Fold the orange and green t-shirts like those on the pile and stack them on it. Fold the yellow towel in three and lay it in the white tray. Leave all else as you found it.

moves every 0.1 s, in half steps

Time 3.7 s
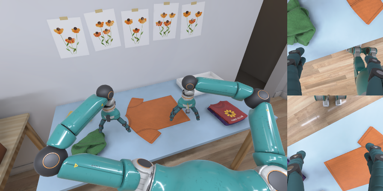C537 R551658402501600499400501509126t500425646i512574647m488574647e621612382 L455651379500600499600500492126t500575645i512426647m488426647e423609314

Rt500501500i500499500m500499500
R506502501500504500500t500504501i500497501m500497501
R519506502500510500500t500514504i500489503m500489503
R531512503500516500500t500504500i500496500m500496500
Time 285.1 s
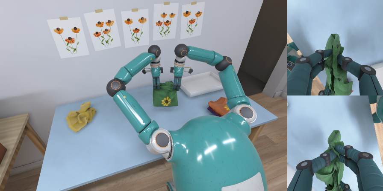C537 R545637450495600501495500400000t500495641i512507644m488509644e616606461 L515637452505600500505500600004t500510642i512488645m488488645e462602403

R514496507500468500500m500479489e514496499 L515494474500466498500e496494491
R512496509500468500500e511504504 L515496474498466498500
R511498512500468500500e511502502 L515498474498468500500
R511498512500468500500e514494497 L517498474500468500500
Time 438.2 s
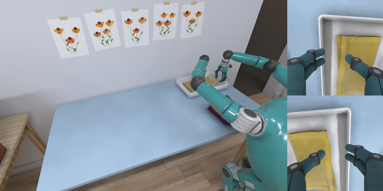C537 R660683543497600508530509405047t500467646i512531646m488531647e724635499 L608682527497600509470491595047t500533645i512469647m488469646e580634454

R512414462 L512412462
R515412458 L513412458
R516416453 L516418453
R517428449 L517428449
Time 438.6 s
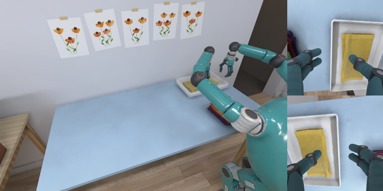C537 R663664534497600508530509405060t500461646i512538646m488538647e729625497 L611663518497600509470490595059t500539645i512462647m488462646e578624449

R518442451 L516440451
R515456456e521472491 L513454458
R511470467 L511470467
R507482478 L507482476e495480487
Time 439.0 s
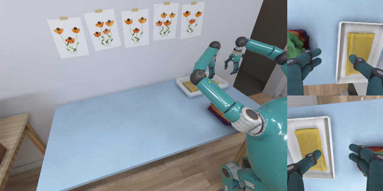C537 R666654525497600508530509405060t500461646i512538646m488538647e734619495 L614653508497600509470490595060t500539645i512462647m488462646e575619445

R504494489 L503494487e498486490
R501498496 L502498498
hold
hold
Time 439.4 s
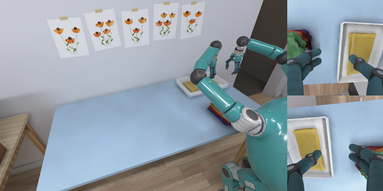C537 R666653523497600508530508405060t500461646i512538646m488538647e735619495 L614652507497600509470491595060t500539645i512462647m488462646e575617444

R507496496t500498500i500502500m500502500 L498496490t500502500i500498500m500498500
R516492488t500496500i500504500m500504500 L496492480498502498500t500504500i500496500m500496500
R524486480t500495500i500505500m500505500e529482491 L491488471t500505500i500495500m500495500
R532484476498500498500e534472486 L490486463e480484474
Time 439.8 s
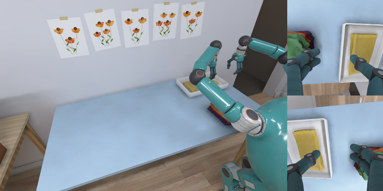C537 R670651521497600508530508405066t500457646i512541646m488541647e739617494 L613650503498600508470492595066t500542645i512459647m488459646e573617441

R535482476t500495500i500505500m500505500e534480488 L489482459498500500500t500505500i500495500m500495500e481482471
R533482474i500504500m500504500e533488490 L489482461
R533484476498500498500t500494500i500506500m500506500 L487486462496500499500t500506500i500494500m500494500
R533484476t500496500m500504500 L489484461t500503500i500496500m500496500
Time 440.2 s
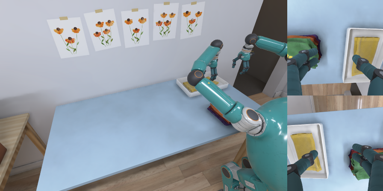C537 R677647515498600506530507405077t500452646i512546646m488546647e746613492 L610647494498600506470493595076t500548645i512454647m488454646e568614435

R533484476498500498500t500494500i500507500m500507500 L489484461498500498500t500506500i500493500m500493500
R533482474t500497500i500504500m500504500 L489484461t500503500i500497500m500497500
R533482474496500501500t500494500i500507500m500507500 L487484462498500498500t500507500i500493500m500493500
R533484476t500497500i500503500m500503500 L489484461t500503500i500497500m500497500
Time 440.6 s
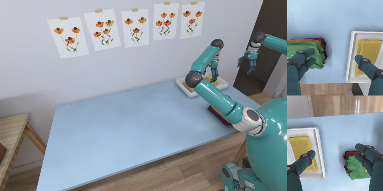C537 R684644509498600505530505405088t500447646i512552647m488552647e753613490 L608643485499600505470495595088t500553645i512448647m488448647e564613430

R535484476498500498500t500493500i500507500m500507500 L489484459496502501500t500508500i500492500m500492500
R535482474498500498500t500498500i500502500m500502500 L489484459t500502500i500498500m500498500
R533482474t500492500i500507500m500507500 L489482459498500498500t500508500i500492500m500492500
R533482476498500498500t500497500i500502500m500502500e527490484 L489482459t500502500i500498500m500498500
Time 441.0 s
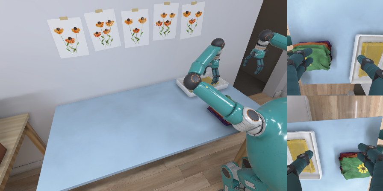C537 R692640504499600504530504405100t500441646i512558647m488558647e760612487 L606639476499600503471496596100t500559646i512442647m488442647e561612424

R533482476t500492500i500508500m500508500 L487484462498500498500t500508500i500492500m500492500
R533484474498500498500t500498500i500503500m500503500 L489486461496500499500t500502500i500498500m500498500
R533484476498502498500t500492500i500508500m500508500 L489484461t500508500i500492500m500492500
R533484476t500498500i500503500m500503500 L489484461498500500500t500502500i500497500m500497500
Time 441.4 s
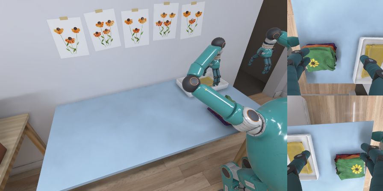C537 R699636498499600502529502404113t500434646i512565647m488565647e766611484 L603636468500600502471498596113t500566646i512436647m488436647e558612418

R533484474498500498500t500492500i500508500m500508500 L489484461496500501500t500508500i500492500m500492500e491490471
R532484476t500497500i500503500m500503500 L490484463t500502500i500498500m500498500e493488469
R527486482498500498500t500494500i500506500m500505500e521492483 L491488469498502498500t500506500i500494500m500494500e493490471
R519490485t500497499i500503500e517492484 L493492479e495494479
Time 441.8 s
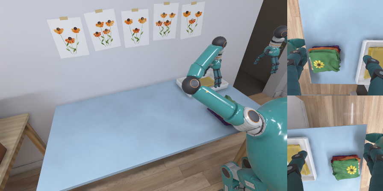C537 R706633493500600501529501404126t500427646i512572647m488572647e771610480 L601633460500600500471500596126t500572646i512429647m488429647e556610412

R508496492498500500500e510494491 L495496489e498496490
R504500499m500501500 Le500498498
L500500502
hold
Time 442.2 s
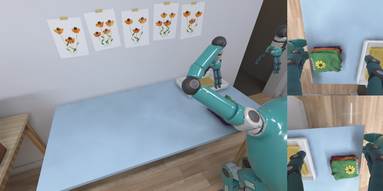C537 R708632492500600500529500404126t500425645i512574647m488574647e772609479 L600632458500600500472500596126t500575646i512426647m488426647e556609410

hold
hold
hold
hold
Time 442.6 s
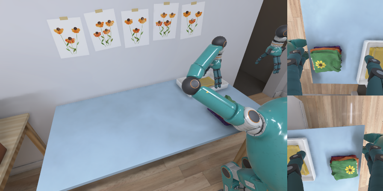C537 R708632492500600500529500404126t500425645i512574647m488574647e772609479 L600632458500600500472500596126t500575646i512426647m488426647e556609411

hold
hold
hold
hold
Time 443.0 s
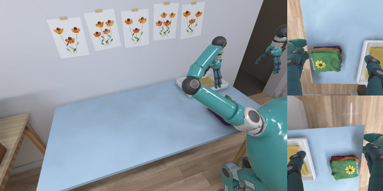C537 R708632492500600500529500404126t500425645i512574647m488574647e772609479 L600632458500600500472500596126t500575646i512426647m488426647e556609411

done
